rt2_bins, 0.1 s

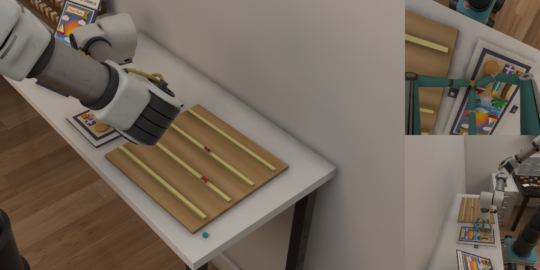R 420 108 -6, -1 7 -100, 10 99 7, 15, tips 0 -14 167, 12 7 167, -12 7 168. Base. Camera -70 -912 925, 45 62 -65, 81 -59 0

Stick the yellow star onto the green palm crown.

0 128 128 128 128 128 128 234 128 128 128 128 128 128 128 128 128 128 128 128
